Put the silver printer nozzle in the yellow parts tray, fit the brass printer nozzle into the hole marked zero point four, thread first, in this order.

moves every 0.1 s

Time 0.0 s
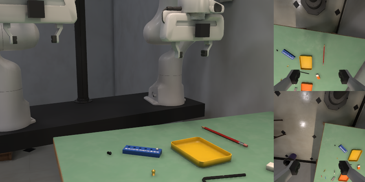C512 R439509426500600500587500549080e375425522 L538521463500600500587500549080e537428576

R500500500500500500460
R503502499500499500460 L502500501
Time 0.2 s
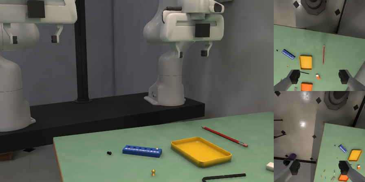C512 R439509426500600500587500549080e375425522 L538521463500600500587500549080e537428576

R508505499500498500460 L505500503
R517511498500496500500 L511500505
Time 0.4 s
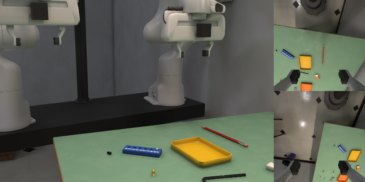C512 R441510426500600500586500550078e376425521 L539521464500600500587500549080e537428576

R526517496500493500460 L515500508
R534523494500491500465 L519500510
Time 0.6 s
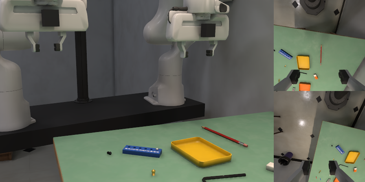C512 R446514425500600500584500555038e379424516 L542521465500600500587500549080e537427578

R540526493500490500500 L522500512
R542528493500489500500 L524500513
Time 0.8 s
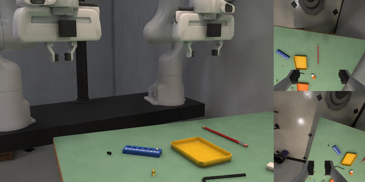C512 R457521423499600501578500563021e384424509 L548521469500600500587500549080e538427580

R543528493499488499500 L524500513
R542528493499489499500 L522500512
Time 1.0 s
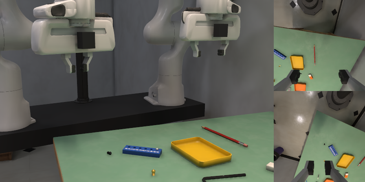C512 R466527422499600500572500569021e390426502 L553521472500600500587500549080e538426582

R542528493499489499500 L520500510
R542529493500489499500 L516500508
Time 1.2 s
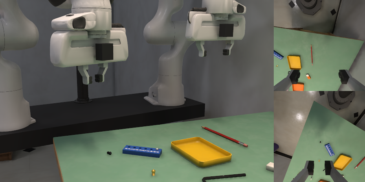C512 R476533420499600500566500575021e396428494 L557521474500600500587500549080e538426584

R542527493500489499500 L510500506
R543527493499488499500 L506500503
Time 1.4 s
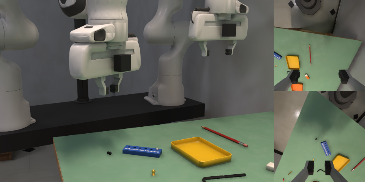C512 R485539419500600501559500581021e403432487 L559521475500600500587500549080e539426585

R543528493499488499500
R542528493500489499500
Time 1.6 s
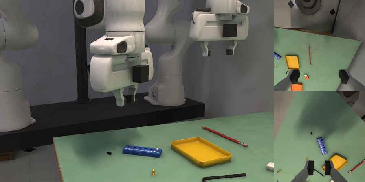C512 R495545418500600501551500586021e409437481 L560521475500600500587500549080e539426585

R542528493499489499500
R537527494499490499500
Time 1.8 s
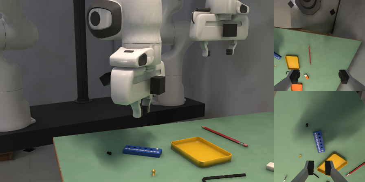C512 R502550417500600500546500589021e415443476 L560521475500600500587500549080e539426585

R529527496499491500500
R517527496499491499500
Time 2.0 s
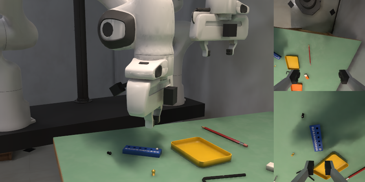C512 R509558416499600500538500593021e421448472 L559521475500600500587500549080e539426585

R510527498500492499500
R504522498500494499500
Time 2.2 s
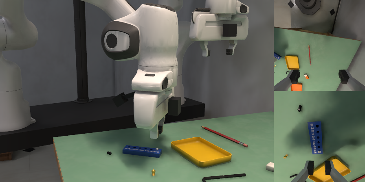C512 R511563415499600501532500595021e423452470 L560521475500600500587500549080e539426585

R501517500499495499500 L500500500
R499510500
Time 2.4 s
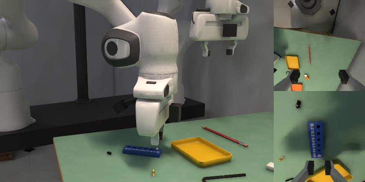C512 R511567415500600500529500596021e424454468 L560521475500600500587500549080e539426585

R500505500500499500500
hold
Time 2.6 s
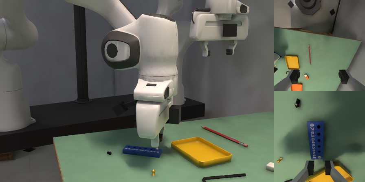C512 R511567415500600500529500596021e425455468 L560521475500600500587500549080e539426585

hold
hold
R500502500
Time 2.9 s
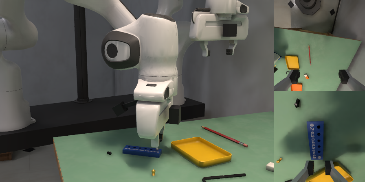C512 R511567415500600500529500596021e425455468 L560521475500600500587500549080e539426585

R500504500
R500507500500499500500
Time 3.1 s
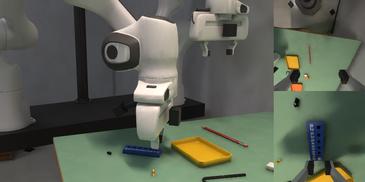C512 R511569415500600500529500596021e425455468 L560521475500600500587500549080e539426585

R500508500
R499507500500499500500
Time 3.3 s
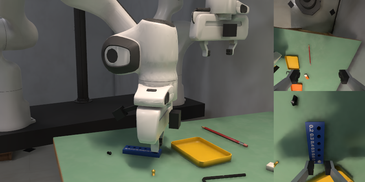C512 R511570415500600500528500596021e425456467 L560521475500600500587500549080e539426585

R500504500
R500502500
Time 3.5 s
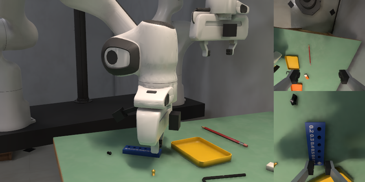C512 R511571415500600500527500596021e426456467 L560521475500600500587500549080e539426585

hold
R500500500500500500478
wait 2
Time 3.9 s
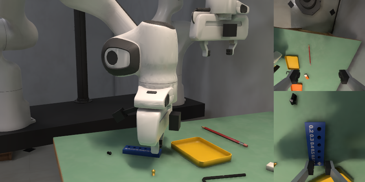C512 R511571415500600500527500596021e426456467 L560521475500600500587500549080e539426585

hold
hold
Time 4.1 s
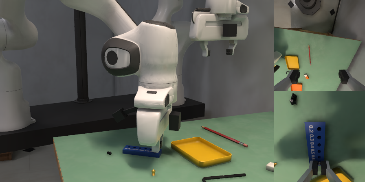C512 R511571415500600500527500596006e426456467 L560521475500600500587500549080e539426585

hold
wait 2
R500498500
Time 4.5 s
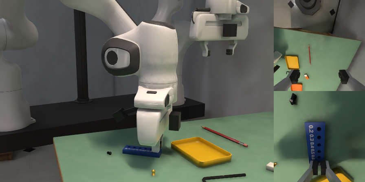C512 R511571415500600500527500596006e426456467 L560521475500600500587500549080e539426585

R500494500
R500490500
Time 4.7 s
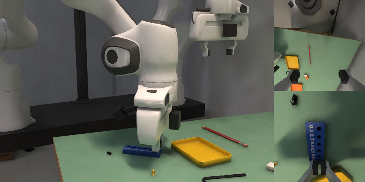C512 R511570415500600500527500596006e425456467 L560521475500600500587500549080e539426585

R500488500
R500489500
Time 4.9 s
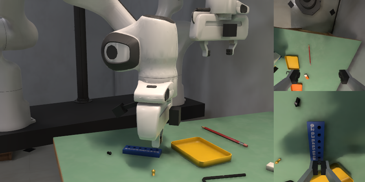C512 R511568415500600500527500596006e425455468 L560521475500600500587500549080e539426585

R500492500
hold
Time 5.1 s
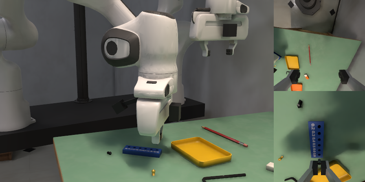C512 R511566415500600500527500596006e424454468 L560521475500600500587500549080e539426585

R500499500
hold
hold
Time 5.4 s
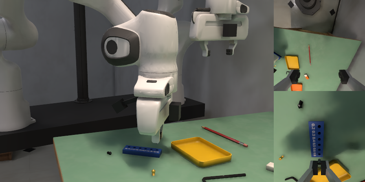C512 R511565415500600500527500596006e424454468 L560521475500600500587500549080e539426585

R505497500
R512495500
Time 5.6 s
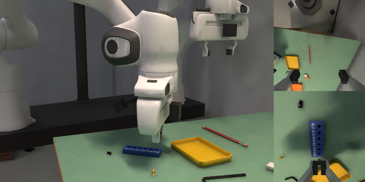C512 R511565415500600500527500596006e424454468 L560521475500600500587500549080e539426585

R524494500500498500500
R534494499500496500500
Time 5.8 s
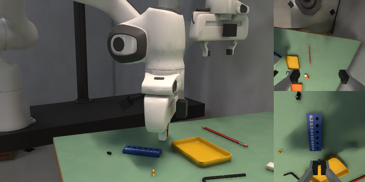C512 R516563415500600500526500597006e426456468 L559521475500600500587500549080e539426585

R542496499500493500500
R543499499499492500500
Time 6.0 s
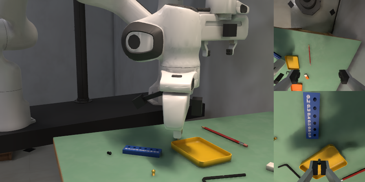C512 R526562415500600501521499598006e431461467 L559521475500600500587500549080e539426585

R534507499499492500500
R522513500500493499500
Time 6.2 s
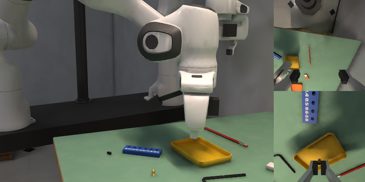C512 R532563415499600500516500599006e435468467 L559521475500600500587500549080e539426585

R510517500500495499500
R503517499499497499500 L500500500
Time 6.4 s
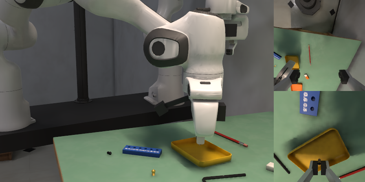C512 R536567415500600501511499599006e437472466 L560521475500600500587500549080e539426585

R500513499
R499508500500500500500
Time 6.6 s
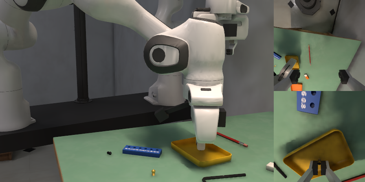C512 R536570415500600500510500600006e438473466 L560521475500600500587500549080e539426585

R500502500
hold
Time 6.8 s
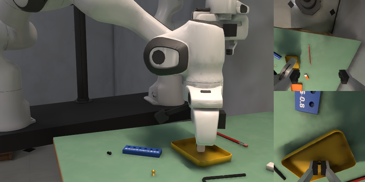C512 R536571415500600500510500600006e438474466 L559521475500600500587500549080e539426585

hold
R500500500500500500516
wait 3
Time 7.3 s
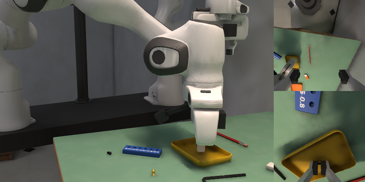C512 R536571415500600500510500600007e438474466 L559521475500600500587500549080e539426585

hold
hold
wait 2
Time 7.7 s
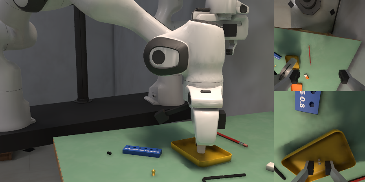C512 R536571415500600500510500600022e438474466 L559521475500600500587500549080e539426585

R500495500
R499489499
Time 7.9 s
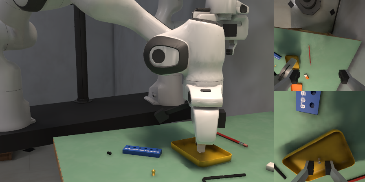C512 R536569415500600500510500600022e438473466 L559521475500600500587500549080e539426585

R496482496500499500500
R490480492500498500500
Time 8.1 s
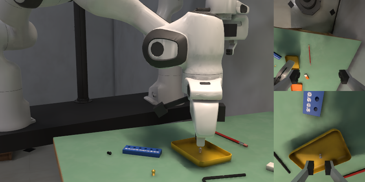C512 R535565414500600500509500600022e437471466 L559521475500600500587500549080e539426585

R480486483500496500500
R472494475500494500500
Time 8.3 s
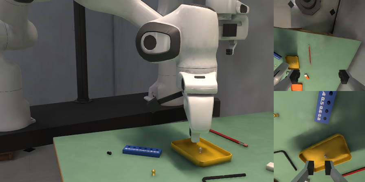C512 R530562410500600499505501600022e434468465 L559521475500600500587500549080e539426585

R466500469501493500500
R465500469501492500500
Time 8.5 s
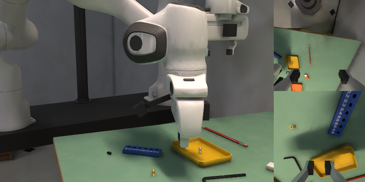C512 R522563403500600500499500600022e430466463 L560521475500600500587500549080e539426585

R465499468500492500500
R466500470500493500500
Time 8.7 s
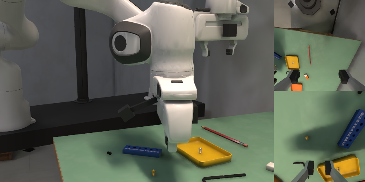C512 R515562395500600500492500600022e426464460 L560521475500600500587500549080e539426585

R471505475500494500500
R480510483500494500500
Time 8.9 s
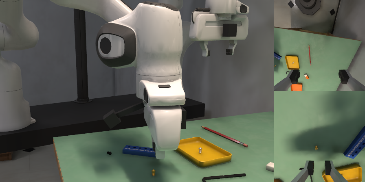C512 R509564390500600500487500599022e423464458 L559521475500600500587500549080e539426585

R491512492500496500500
R497511497500498501500
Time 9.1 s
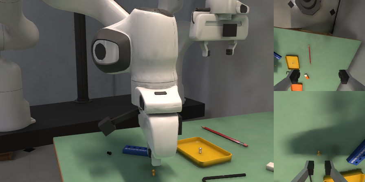C512 R508566389501600500485500599022e422465456 L559521475500600500587500549080e539426585

R499507499
R500503499
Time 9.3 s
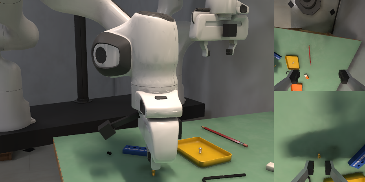C512 R508568389500600500484500599022e423466456 L559521475500600500587500549080e539426585

hold
R500500501
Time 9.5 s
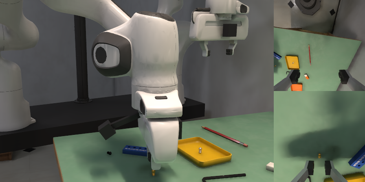C512 R508568389500600500484500599022e423466456 L559521475500600500587500549080e539426585

hold
R500500500
hold
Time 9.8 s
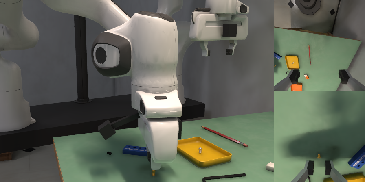C512 R508568389500600500484500599022e423466456 L560521475500600500587500549080e539426585

R500502500
R500505500500501500500
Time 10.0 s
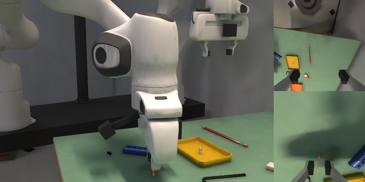C512 R508568389500600500484500599022e423466456 L559521475500600500587500549080e539426585

R500507500500502500500
R500508500
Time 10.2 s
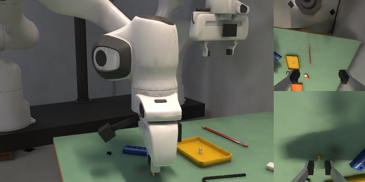C512 R508570389500600500486500599022e423467456 L559521475500600500587500549080e539426585

R500507500500501499500
R500506501
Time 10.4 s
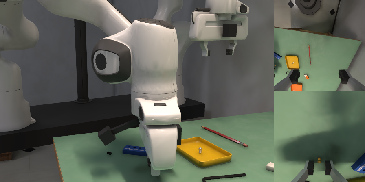C512 R508571389500600500487500599022e424468455 L559521475500600500587500549080e539426585

hold
hold
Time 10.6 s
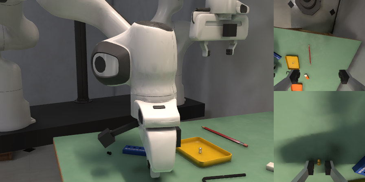C512 R508572389500600500487500599022e424468455 L559521475500600500587500549080e539426585

R500499499500500500478
hold
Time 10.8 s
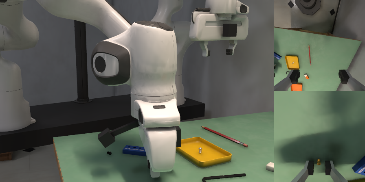C512 R508572389500600500487500599022e424468455 L559521475500600500587500549080e539426585

R500500500
hold
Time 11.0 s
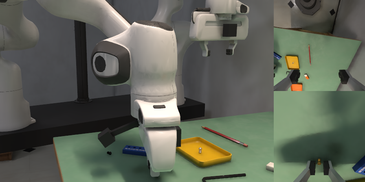C512 R508572389500600500487500599007e424468455 L559521475500600500587500549080e539426585

hold
hold
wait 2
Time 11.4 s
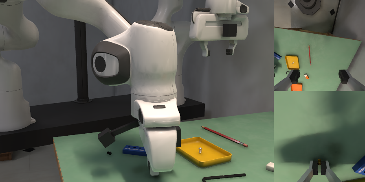C512 R508572389500600500487500599006e424468455 L559521475500600500587500549080e539426585

R500494500
R500487501
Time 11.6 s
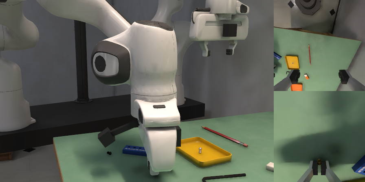C512 R507572389500600500487500599006e423468455 L559521475500600500587500549080e539426585

R499479505
R497478512
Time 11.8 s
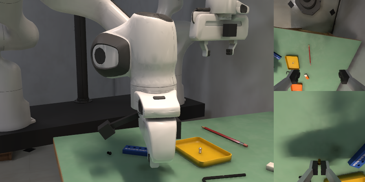C512 R508568389500600500487500599006e422465457 L559521475500600500587500549080e539426585

R494484525
R492493538
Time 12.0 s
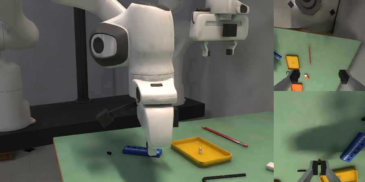C512 R506563395501600500487500599006e420459460 L559521475500600500587500549080e539426585

R490499547
R490500547
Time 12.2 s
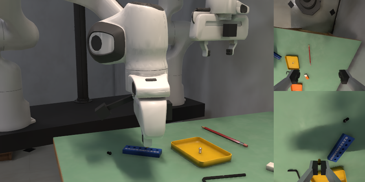C512 R504562405501600500487501599006e418453464 L560521475500600500587500549080e539426585

R492505539
R494510528
